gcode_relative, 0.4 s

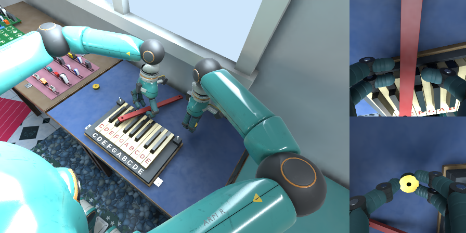R 548 -144 61, 0 0 -100, -100 1 0, 18, tips 0 -18 145, 12 17 146, -12 16 146. L 486 36 45, -24 0 -97, -26 -96 6, 32, tips 0 25 129, 12 -24 131, -12 -24 131. Base. Camera 188 -275 619, 50 29 -82, 59 -81 7

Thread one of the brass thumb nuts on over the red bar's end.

T1 G91 G1 X-54.9 Y-71.2 Z28.5 A0.1 B0.2 C-0.7 S2.4
T2 G91 G1 X0.4 Y0.3 Z-2.6 A0.0 B0.0 C0.0 S20.4
T2 M100 (thumb) 0.0 -5.0 0.6
T2 M100 (index) 0.0 7.4 -0.2
T2 M100 (middle) 0.0 7.4 0.1
